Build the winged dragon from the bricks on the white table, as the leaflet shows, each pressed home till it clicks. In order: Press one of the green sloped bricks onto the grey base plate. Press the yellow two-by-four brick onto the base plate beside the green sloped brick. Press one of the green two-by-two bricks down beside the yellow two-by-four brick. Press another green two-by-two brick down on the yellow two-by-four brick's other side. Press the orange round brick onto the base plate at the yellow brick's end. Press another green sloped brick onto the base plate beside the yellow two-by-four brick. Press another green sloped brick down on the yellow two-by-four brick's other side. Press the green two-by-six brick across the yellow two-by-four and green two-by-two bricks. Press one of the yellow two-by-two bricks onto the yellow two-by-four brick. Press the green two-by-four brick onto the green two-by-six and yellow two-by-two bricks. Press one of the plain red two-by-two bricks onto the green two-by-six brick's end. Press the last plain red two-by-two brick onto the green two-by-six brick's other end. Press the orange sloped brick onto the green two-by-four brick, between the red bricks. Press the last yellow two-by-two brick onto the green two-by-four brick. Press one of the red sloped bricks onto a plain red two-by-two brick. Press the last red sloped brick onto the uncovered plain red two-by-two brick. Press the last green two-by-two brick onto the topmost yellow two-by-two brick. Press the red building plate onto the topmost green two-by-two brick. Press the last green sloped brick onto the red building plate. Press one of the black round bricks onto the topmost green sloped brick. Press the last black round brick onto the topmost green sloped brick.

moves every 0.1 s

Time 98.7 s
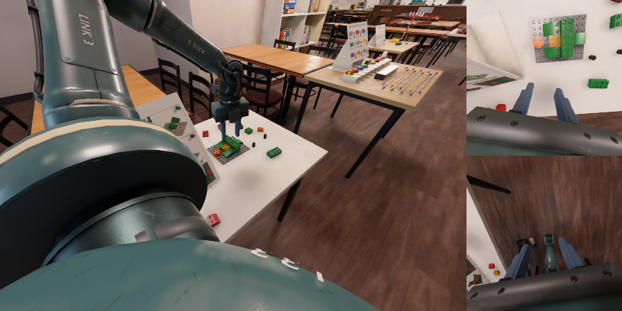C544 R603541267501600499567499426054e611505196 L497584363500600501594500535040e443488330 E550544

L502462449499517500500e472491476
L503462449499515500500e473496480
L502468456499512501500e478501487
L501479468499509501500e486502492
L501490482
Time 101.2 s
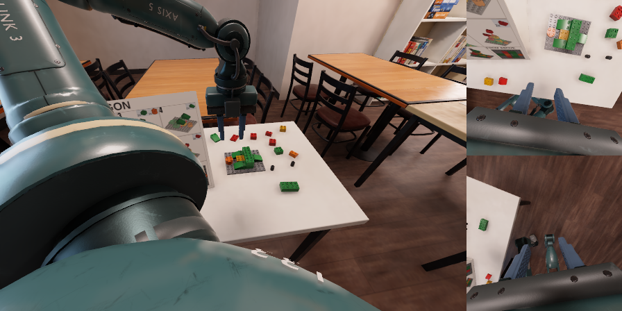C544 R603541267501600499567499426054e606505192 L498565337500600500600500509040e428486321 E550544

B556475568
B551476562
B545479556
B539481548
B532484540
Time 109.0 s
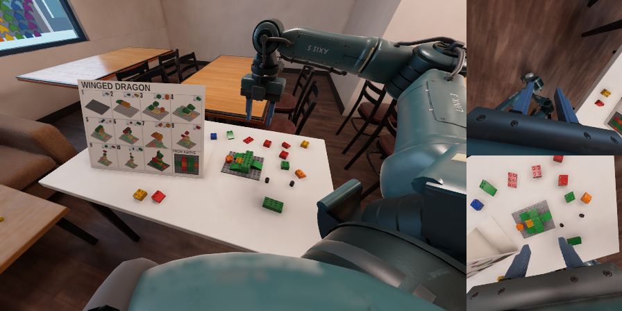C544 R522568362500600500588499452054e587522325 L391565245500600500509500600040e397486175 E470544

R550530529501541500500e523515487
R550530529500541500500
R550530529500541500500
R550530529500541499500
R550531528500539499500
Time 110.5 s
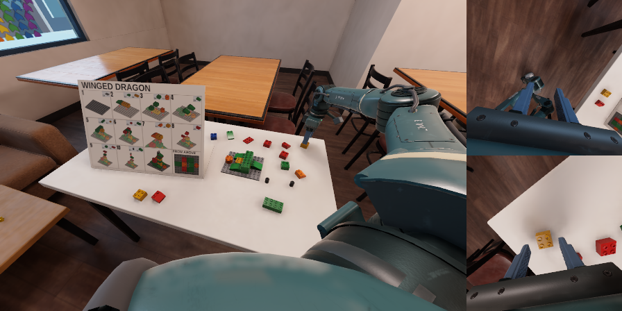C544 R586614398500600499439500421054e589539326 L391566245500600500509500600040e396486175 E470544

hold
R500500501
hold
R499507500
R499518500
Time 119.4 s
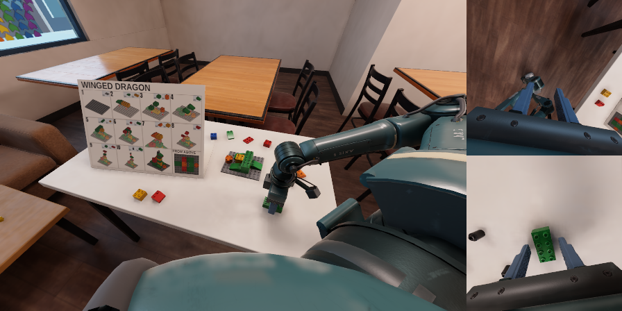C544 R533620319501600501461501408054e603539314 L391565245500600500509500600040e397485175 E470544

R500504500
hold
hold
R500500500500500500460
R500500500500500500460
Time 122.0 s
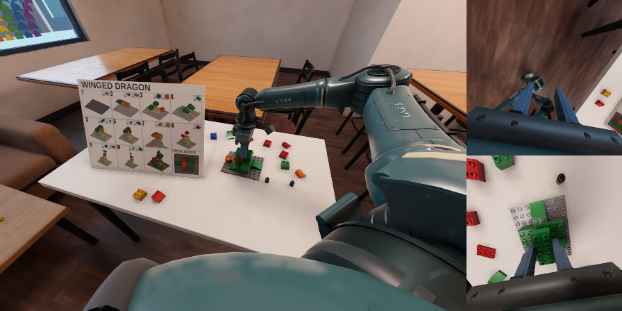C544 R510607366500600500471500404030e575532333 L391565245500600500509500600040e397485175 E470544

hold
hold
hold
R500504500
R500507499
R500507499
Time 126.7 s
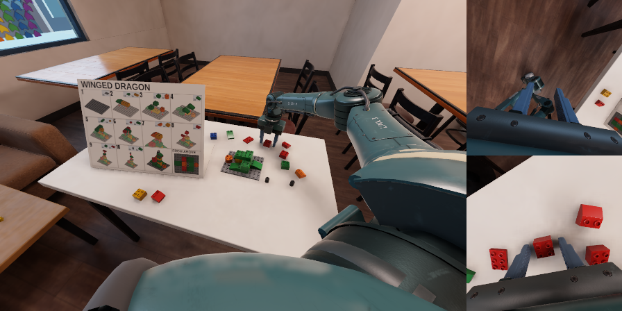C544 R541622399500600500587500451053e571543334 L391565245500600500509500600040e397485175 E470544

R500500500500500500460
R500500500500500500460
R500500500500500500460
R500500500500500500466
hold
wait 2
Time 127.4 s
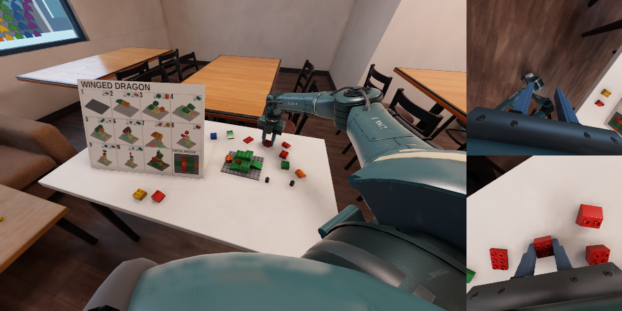C544 R541621399500600500587500451030e570543334 L391565245500600500509500600040e397485175 E470544

R500492500
R500483499
R497470497500498500500
R492461492500496500500
R481461481500494500500
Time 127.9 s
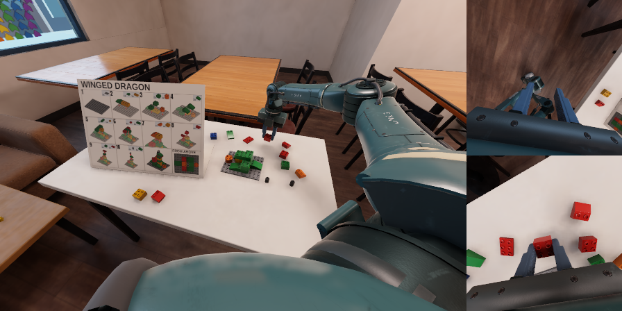C544 R539610398500600501589500454030e574537333 L391565245500600500509500600040e397485175 E470544

R472469470499493500500
R466478463499492499500
R464486461499492500500e503488498
R464495462499492500500e499493500
R469503467499494500500e497498501
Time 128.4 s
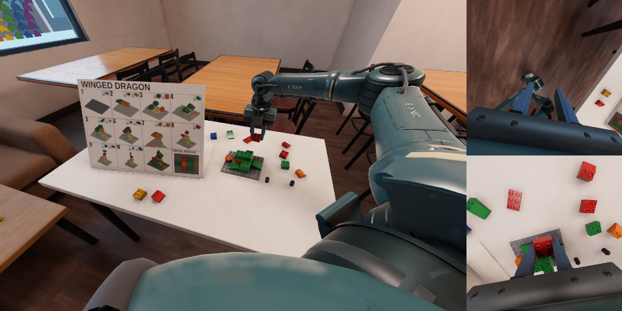C544 R524599381501600501594499465030e578531331 L391565245500600500509500600040e397485175 E470544

R480510479500496500500
R491512491
R498509497499499501500
hold
R500500501
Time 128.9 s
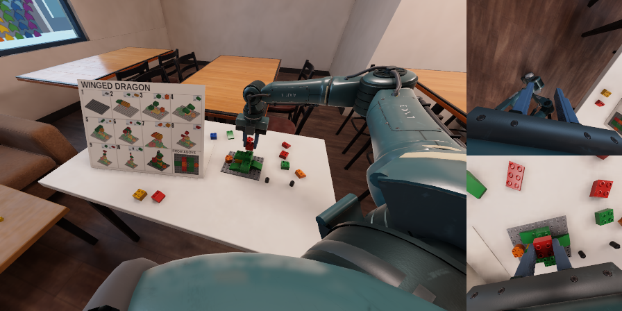C544 R517603373501600500596499471030e577532332 L391565245500600500509500600040e397485175 E470544

hold
R500501500
R500506500
R500512500
R499513499
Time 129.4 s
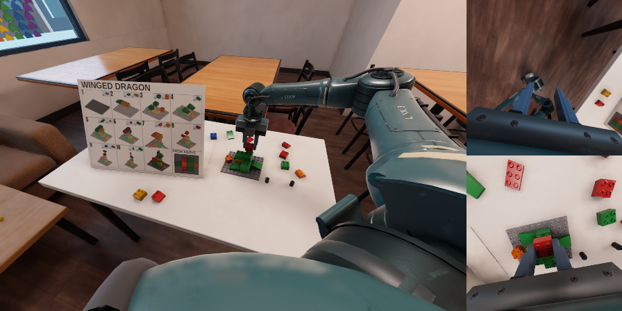C544 R516606373501600500596499471030e576533332 L391565245500600500509500600040e397485175 E470544

R499511499
R500508499
R500505500
R500503500
R500503500
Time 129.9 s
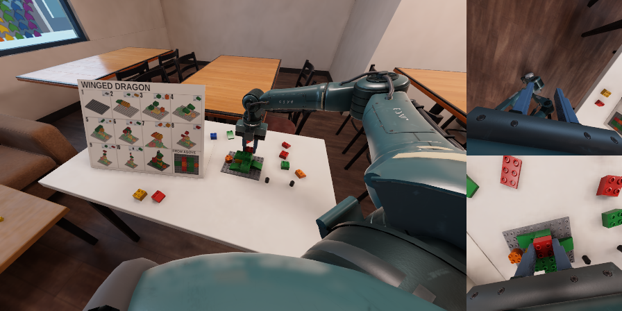C544 R516610373501600500596499471030e576535333 L391565245500600500509500600040e397485175 E470544

R500507500
R500511500
R500511500
hold
hold
R500505500
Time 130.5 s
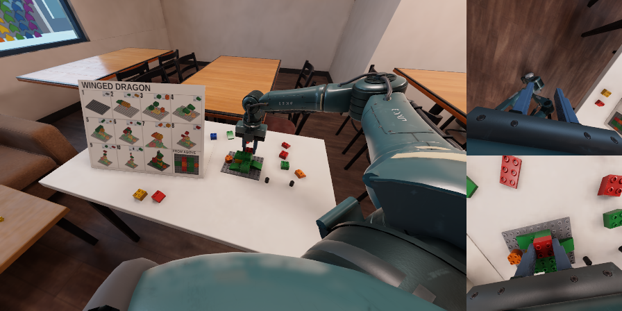C543 R516611374501600500596500471030e576536333 L391565245500600500509500600040e397485175 E470544

R500501500500500500510
R500500500500500500503
R500500500500500500505
R500498500
R500497500
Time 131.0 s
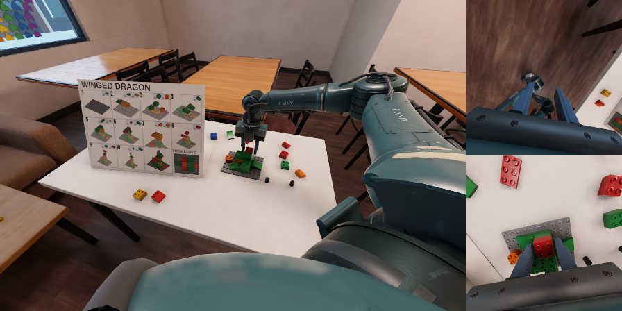C544 R516611373501600500596499471040e576535333 L391565245500600500509500600040e397485175 E470544

R500490500
R502483500
R509477502500502500500
R520476503500505500514
R536485506500508500500
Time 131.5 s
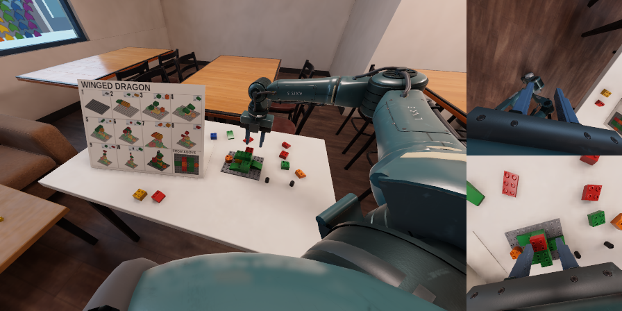C544 R522600374500600501594500466048e580533331 L391565245500600500509500600040e397485175 E470544

R550496508500511500500
R556506509499512500500e529502482
R555512509499512500500e525503483
R550520509500512500500e520507486
R544526507500511499500e514508489
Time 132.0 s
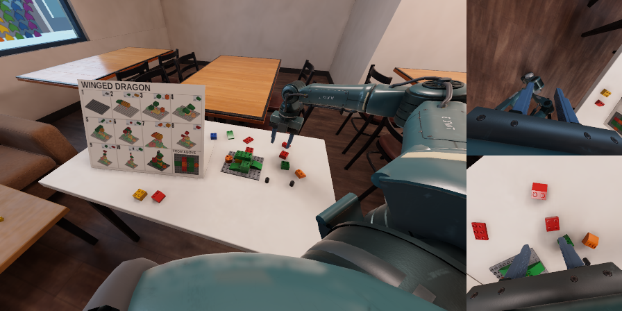C544 R551607379500600500584500446054e595535322 L391565245500600500509500600040e397486175 E470544

R529525504500507499500e507506495
R513521502500504500500
R503512501
hold
R500500500
hold
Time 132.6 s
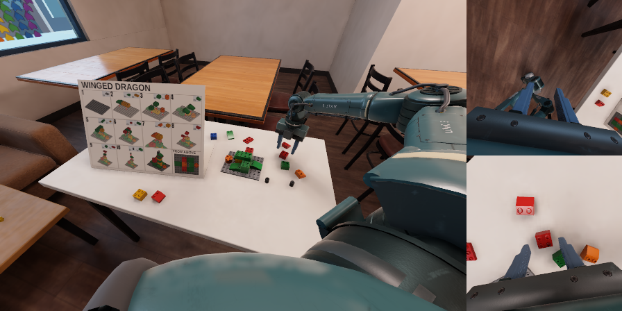C544 R556614380500600499581499442054e596537320 L391565245500600500509500600040e397485175 E470544

R500502500
R500512500500501500500
R500522500
R500520500
R500511500
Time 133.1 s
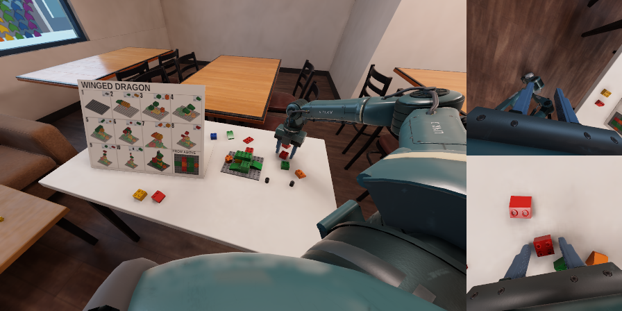C544 R556621380500600499581499441054e595539321 L391565245500600500509500600040e397485175 E470544

R500504500
hold
hold
R500500500500500500460
R500500500500500500460
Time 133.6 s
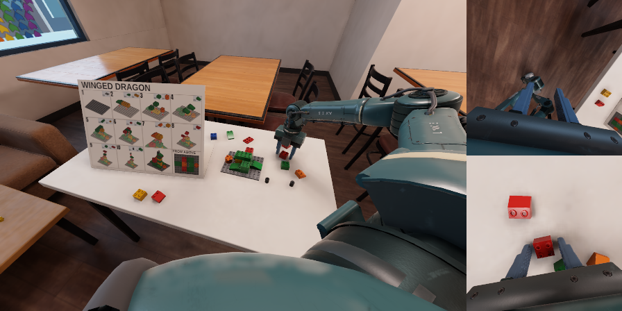C544 R556622380500600499581499441046e595539322 L391565245500600500509500600040e397485175 E470544

R500500500500500500460
R500500500500500500460
hold
hold
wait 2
R500492500
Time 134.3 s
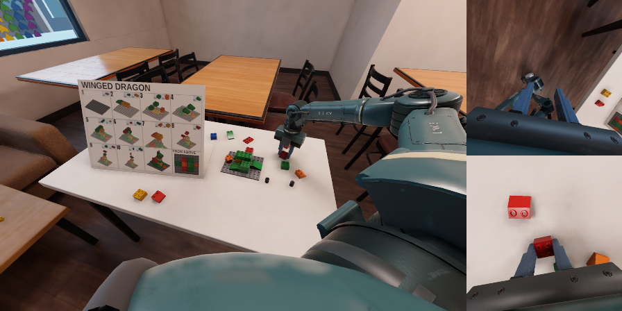C544 R556622380500600499581499441030e595539322 L391565245500600500509500600040e397485175 E470544

R499481500
R497467498500498500500
R492458496500495500500
R479458490499493500500
R466464483499491500500
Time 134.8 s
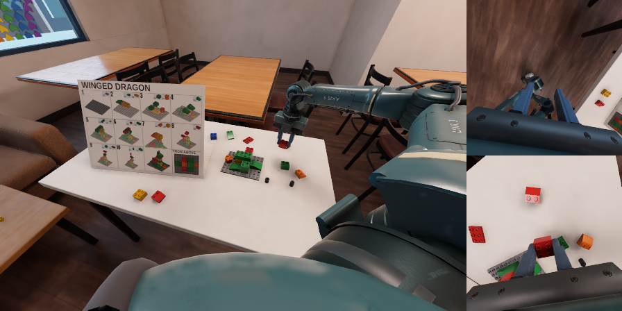C544 R550603376500600499585499448030e597535320 L391565245500600500509500600040e397485175 E470544

R456476478500490499500e489489508
R451488475500490500500
R448497475500490500500
R448502474499490500500
R450507475499490500500
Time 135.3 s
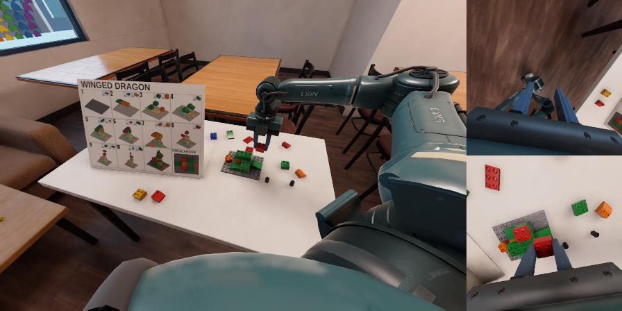C544 R526598365501600500593498463030e588531326 L391565245500600500509500600040e397485175 E470544

R454510477500492501500
R469512485500495501500
R485511493500497501500
R496507498
hold
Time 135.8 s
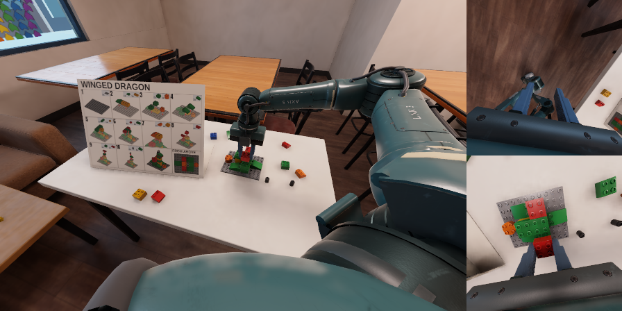C544 R511603358501600500596499472030e580532331 L391565245500600500509500600040e397485175 E470544

hold
R500507500
R500513501
R501514501
R501511502
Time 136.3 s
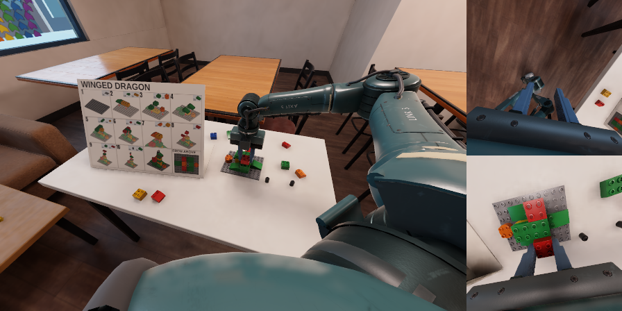C544 R512608358501600500596499472030e579534331 L391565245500600500509500600040e397485175 E470544

R500508501
R500505500
R500503500e497496501
R500504500e498498501
R500508500
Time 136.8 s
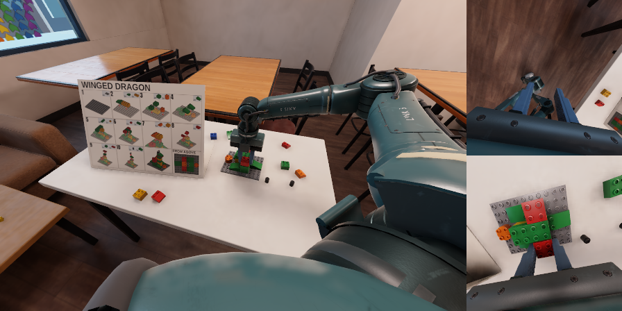C543 R512610358501600500596499472030e578534332 L391565245500600500509500600040e397486175 E470544

R500512500
R500511500
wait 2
R500505500
R500501500500500500510
R500500500500500500503
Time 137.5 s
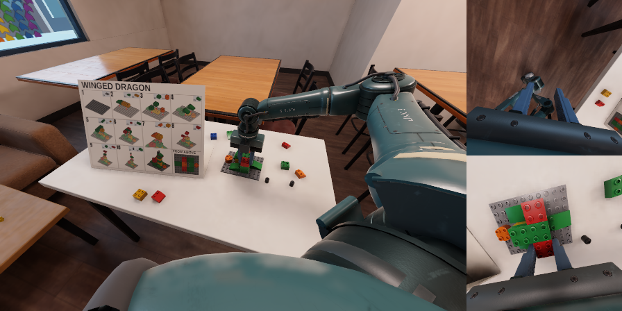C544 R512611358501600500596499472030e578535332 L391566245500600500509500600040e397485175 E470544

R500500500500500500509
R500499500
R500497500
R500491500
R501483499500499500500
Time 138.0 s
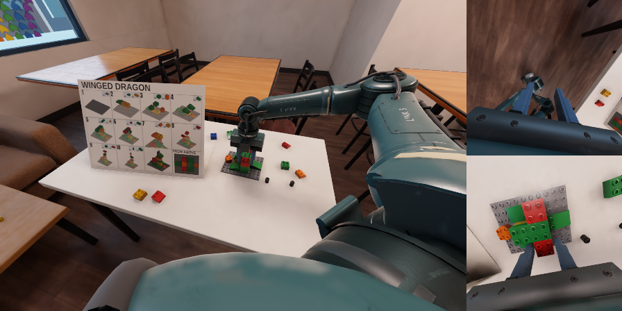C544 R512609358501600500596499472039e579534331 L391565245500600500509500600040e397485175 E470544

R507472498500493500500
R515462498500486500514
R524459495500479500500
R530463492500477499500
R526472492500481499500
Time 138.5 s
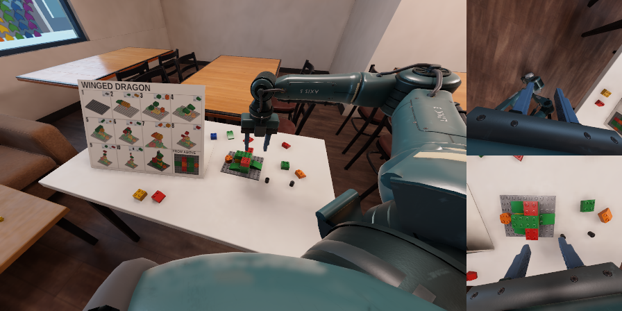C544 R521590356501600500600499499053e589530325 L391565245500600500509500600040e397485175 E470544

R518480495500488500500
R510490498500494500500
hold
hold
hold
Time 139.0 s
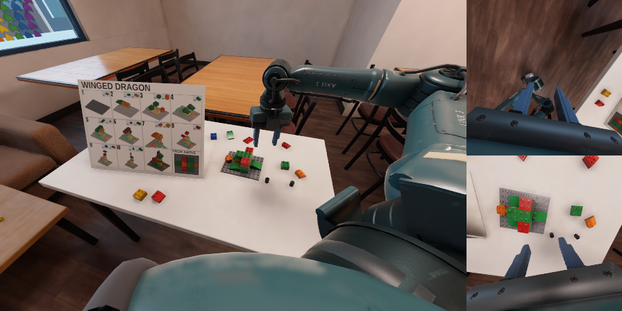C544 R526585354500600501599500511053e594530322 L391565245500600500509500600040e397485175 E470544

hold
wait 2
R499501500500501500500
R498501501
R498501502500502500500
R498502503e499508502
